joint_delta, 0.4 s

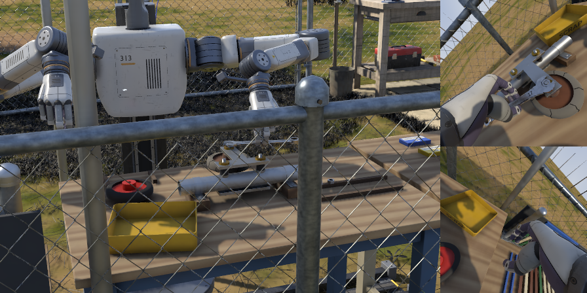R joints 81 44 -57 102 -121 95 -132, 604 -208 222, 0 0 -100, 100 -1 0, 48, tips 15 15 124, 24 78 125, 6 79 125, -10 40 66, -21 39 60. L joints 115 80 -115 134 58 -65 63, 466 298 116, 6 0 -100, -100 -1 -6, 12, tips 15 -33 124, 23 -60 126, 6 -60 126, -10 -43 56, -22 -42 51. Torso joints 594. Base. Camera 2090 -87 651, -94 16 -31, 17 98 -2

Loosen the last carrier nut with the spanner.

R500500500500500500500501t500500500i500500500m500500500r500500500l501500500 L493478509542462402644488t504478492i498512496m500512495r500501500l500500500
